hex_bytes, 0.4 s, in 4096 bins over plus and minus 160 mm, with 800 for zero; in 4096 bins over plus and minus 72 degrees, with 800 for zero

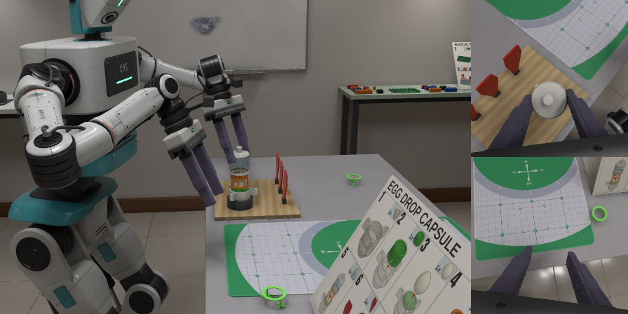R -56 423 1103, 41 91 -9, -23 0 -97, 60. L 3 426 1413, 28 94 -22, -63 0 -78, 58. Base. Camera 589, 0 29 96, 100 1 0

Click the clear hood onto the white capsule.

8008008008008008008877E7801824800800800A07800800800
